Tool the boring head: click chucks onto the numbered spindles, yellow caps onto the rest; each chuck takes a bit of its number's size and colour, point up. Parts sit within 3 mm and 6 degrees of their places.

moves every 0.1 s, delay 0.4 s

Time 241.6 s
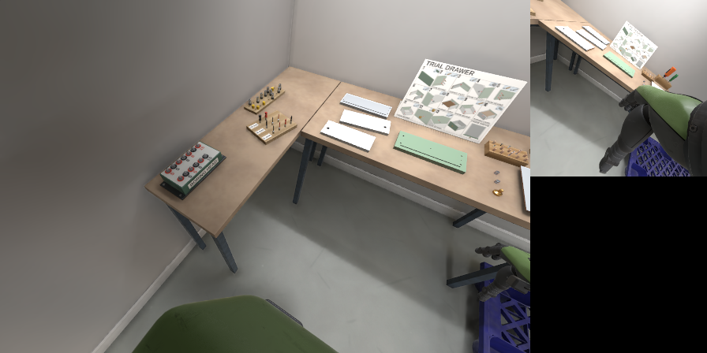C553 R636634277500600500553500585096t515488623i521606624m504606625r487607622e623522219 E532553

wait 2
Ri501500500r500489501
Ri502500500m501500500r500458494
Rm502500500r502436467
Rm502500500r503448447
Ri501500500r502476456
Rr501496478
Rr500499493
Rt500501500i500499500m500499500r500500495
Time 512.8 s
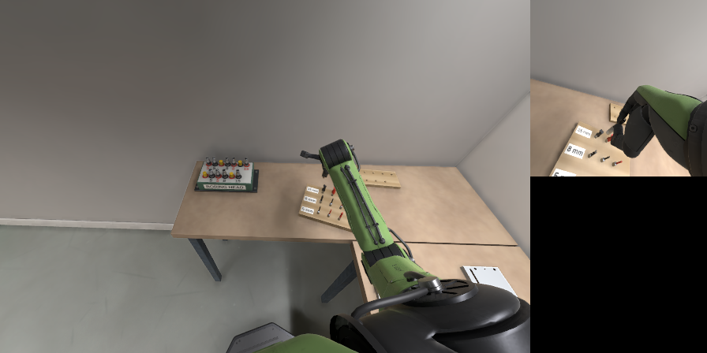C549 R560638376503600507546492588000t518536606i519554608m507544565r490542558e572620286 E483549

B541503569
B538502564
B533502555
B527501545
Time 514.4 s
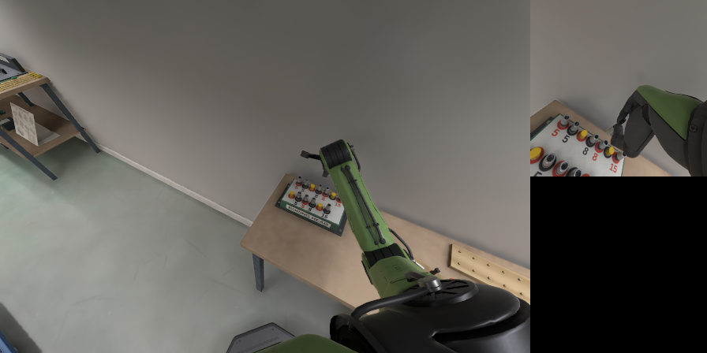C549 R561638375504600507546492588000t518536606i519554608m507544565r490542558e573620286 E483549

R500505505501499500500
R501511510
R501522508502498501500
R500530505502497501500
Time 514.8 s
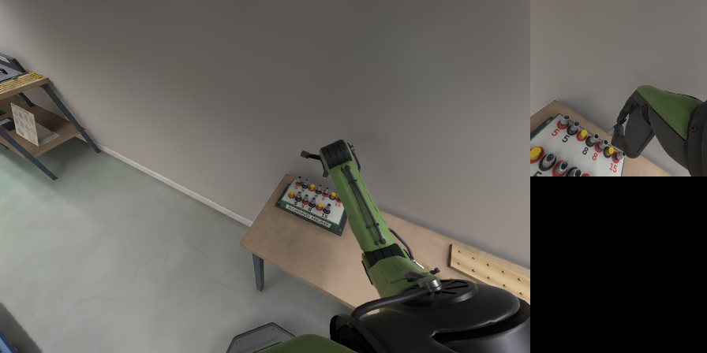C549 R561638376504600507546492588000t517536606i519554608m507544565r490542558e573620286 E483549

R500529501502497501500
R500520500501497500500
R500510500
hold
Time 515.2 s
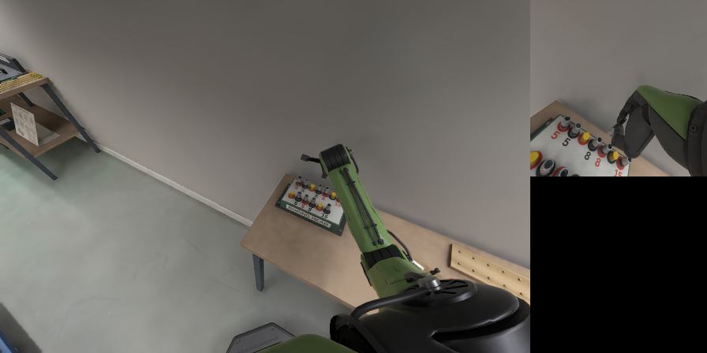C549 R561649379502600509543491590000t517536606i519554608m507544565r490542558e572622284 E483549

R499500500
hold
hold
R500502499501498499500
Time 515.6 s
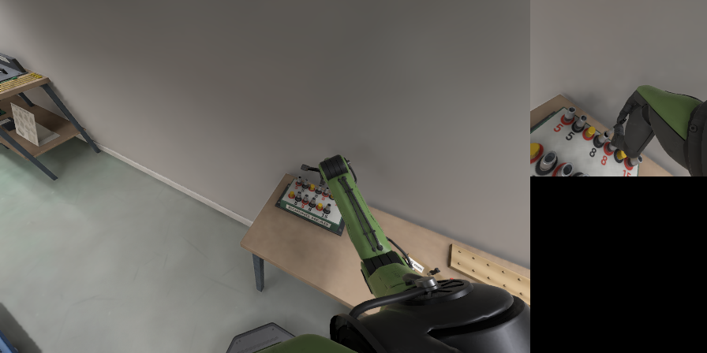C549 R561652379502600510541490591000t517536606i519554608m507544565r490542558e572623282 E483549

R500505499502495498500
R500506500
R500505500
R499504500500499500500
R499502500
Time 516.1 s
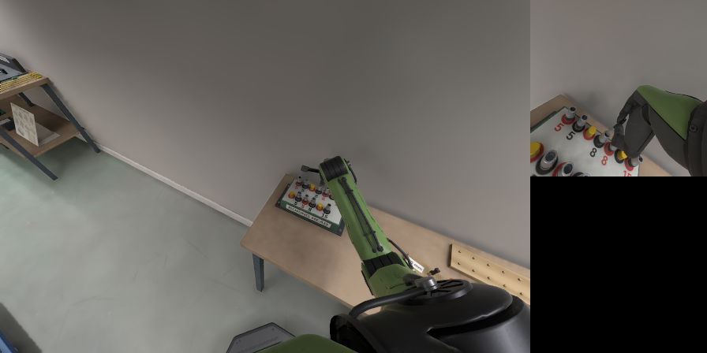C549 R561654379503599512537488592000t517536606i519554608m507544565r490542558e573623281 E483549

hold
hold
R500502500
R500505500
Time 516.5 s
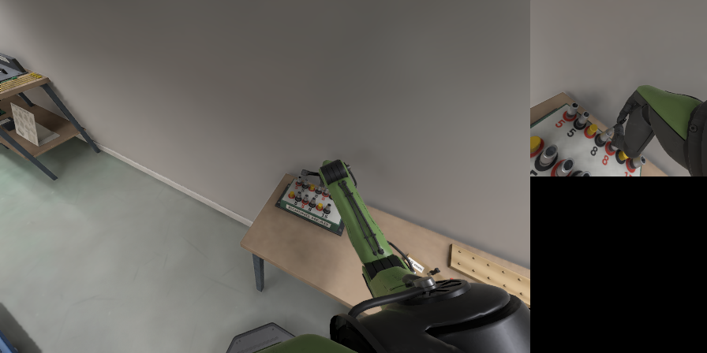C549 R561655379503599512536488593000t517536606i519554608m507544565r490542558e573623280 E483549

R500507500500499500500
R500506500
R499504500
hold
hold
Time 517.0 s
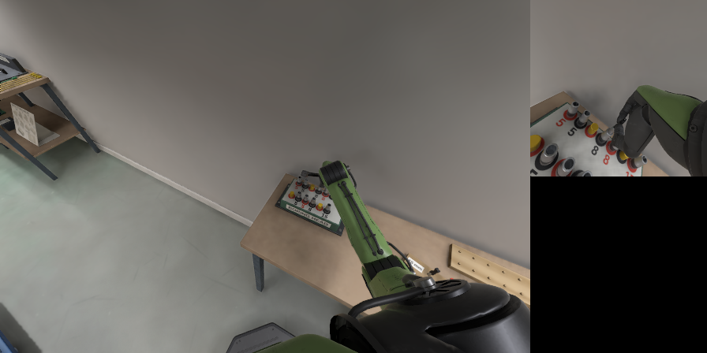C549 R561657379503599512535488593000t517536606i519554608m507544565r490542558e572624280 E483549

hold
Rt500502500i500498499
Rt500500501i500499500
Rt500498500i500502500
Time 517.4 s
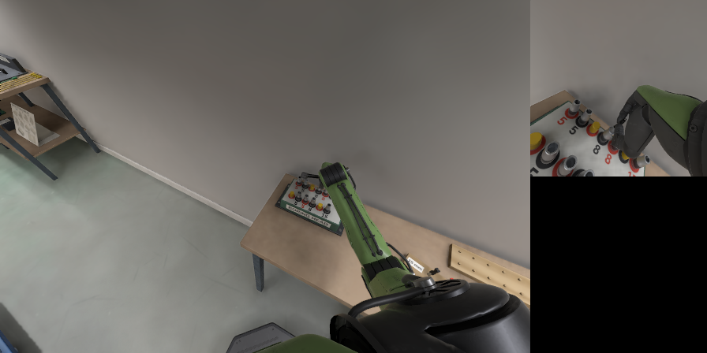C549 R561658379503599512535488593000t517536606i519554608m507544565r490542558e572624280 E483549

Rt500497500i500503500
Rt500496500i499504500
Rt500494500i499507500m500500502r500499502
Rt500497500i499506500m500499505r500499505
Rt501499500m500500506r500499505
Rm500500506r500499505
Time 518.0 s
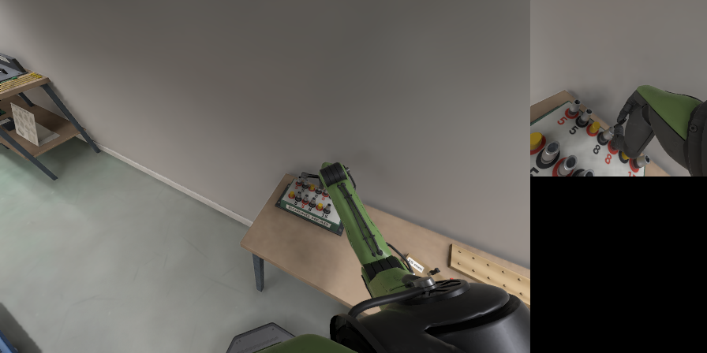C549 R561658379503599512535488593002t517533606i519557608m507544565r490542558e572624280 E483549

Rm500500504
R500496500
R500491500500501500500m500500502r500500501
R500482499500503500500
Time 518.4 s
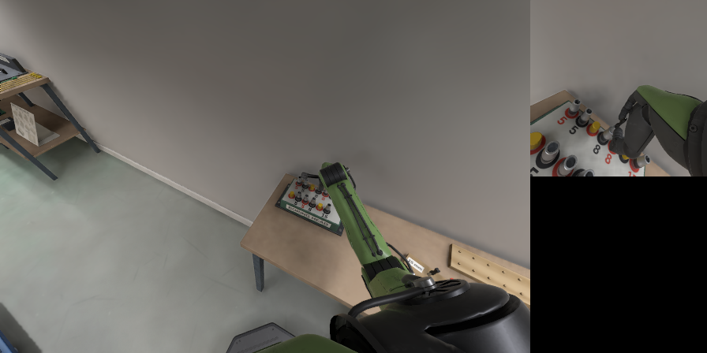C549 R561658379503599512535488593008t517531606i518563608m507544571r490541564e572624280 E483549

R501472499500504500500
R507472496499507500500
R515480490498510500500
R523490484498513500500
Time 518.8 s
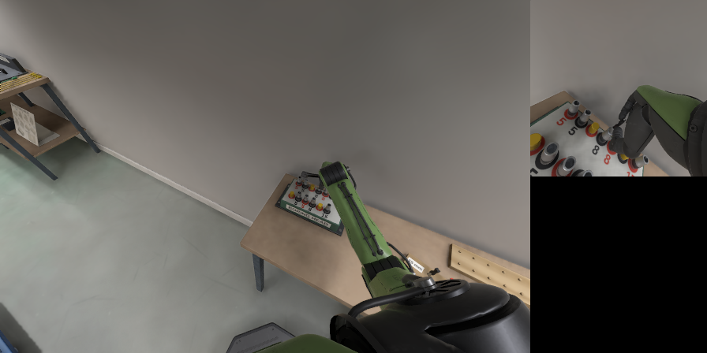C549 R561656379503599512536488593008t518531606i518563608m507544574r490540565e573623281 E483549

R528496480498516501500
R526499481498516501500
R520500486498513500500
R513500492499508500500
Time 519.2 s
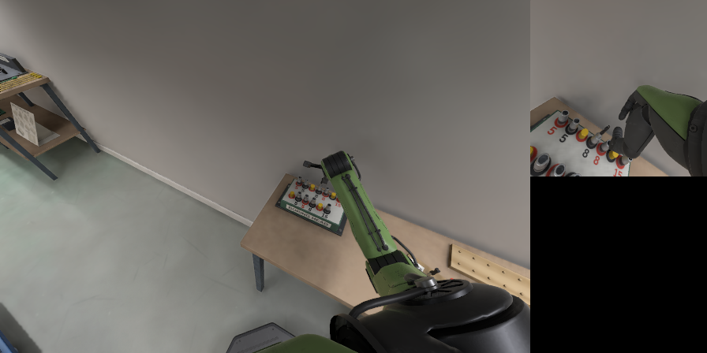C549 R565646376504599510547489588008t518531606i518563608m507544574r490540566e578621281 E483549

R506500496
hold
R500499500
hold
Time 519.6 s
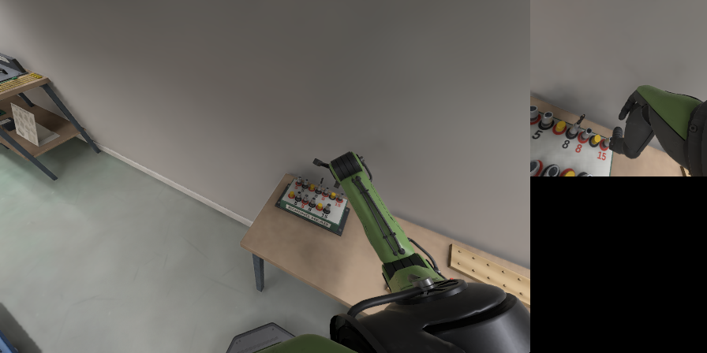C549 R575645369505600506564492576008t518531606i518563608m507544574r490540566e583619279 E483549

hold
B499500499
B496500492
B489500480
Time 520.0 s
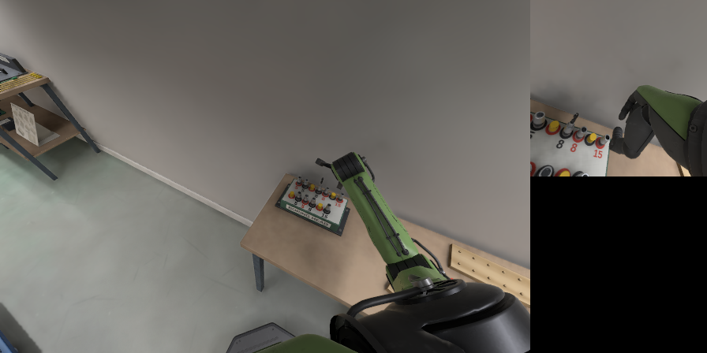C549 R576645368505600506565492575008t518531606i518563608m507544574r490540566e584618279 E483549

B481500467
R503499496 B475501458
B470501450
R500499498500500500500 B465501443
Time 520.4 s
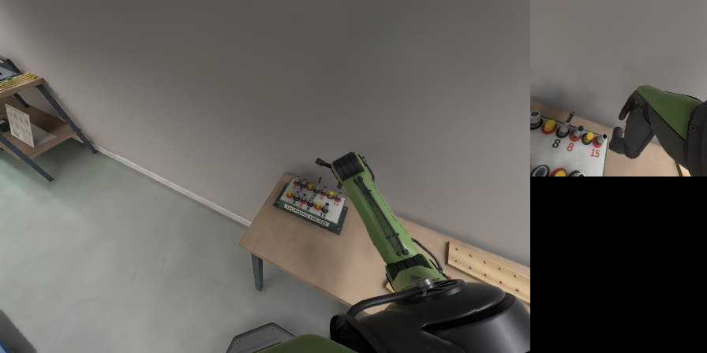C549 R576645368505600506565492575008t518531606i518563608m507544574r490540566e583618280 E483549

R499499500 B463501439
B463501434
B464501434
B467501439
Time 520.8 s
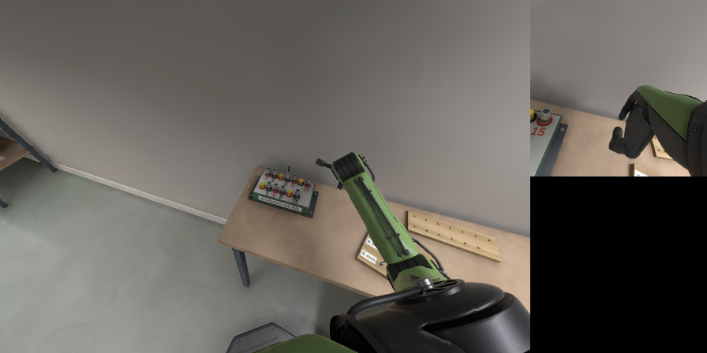C549 R576645368505600506565492575008t518531606i518563608m507544574r490540566e584618279 E483549

B471500447
B477500457
B484500468
B491499481
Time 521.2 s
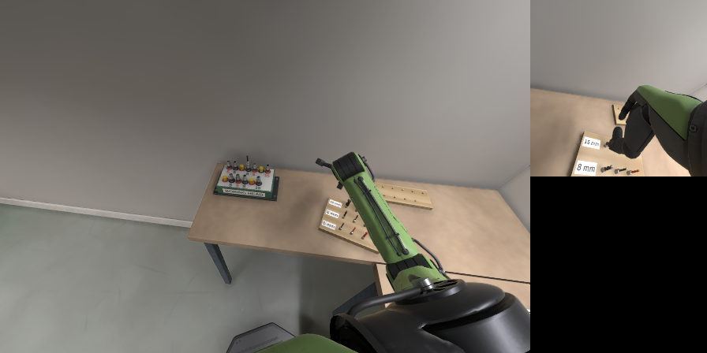C549 R576645368505600506565492575008t518531606i518563608m507544574r490540566e583618279 E483549

R499500502
R498500502
hold
hold
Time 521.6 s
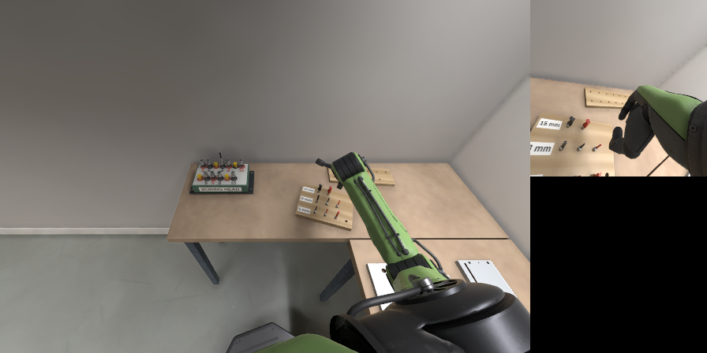C549 R576645368505600506565492575008t518531606i518563608m507544574r490540566e583618280 E483549

hold
hold
hold
hold
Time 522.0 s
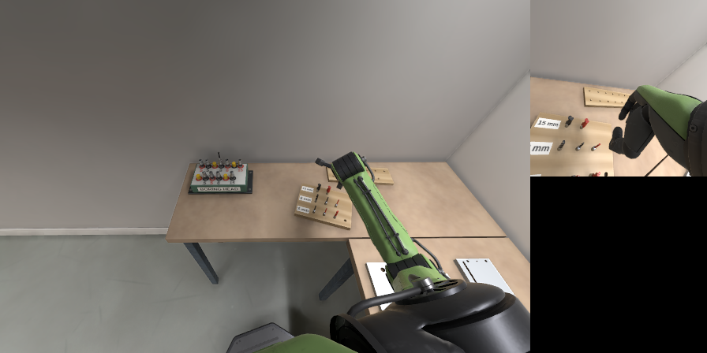C549 R576645368505600506565492575008t518531606i518563608m507544574r490540566e584618279 E483549

R501506499 B500500500
R503515498500498500500
R505527498500496500500
R505538498500494500500
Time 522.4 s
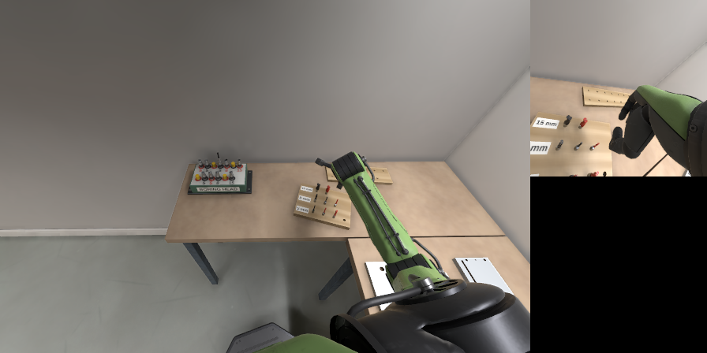C549 R576645368505600506565492575008t518531606i518563608m507544574r490540566e584618279 E483549

R503545498500491500500
R501546499500489500500
R500540500500490500500
R500532500501492500500
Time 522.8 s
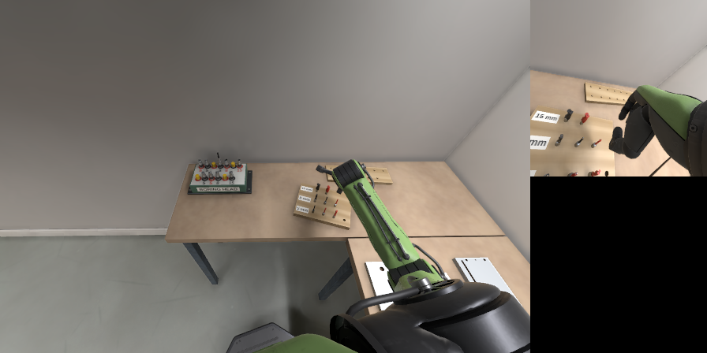C549 R578656368505600506561492579008t518531606i518563608m507544574r490540566e584620275 E483549

R500523500501494500500
R500516500
R500507500500499500500
hold
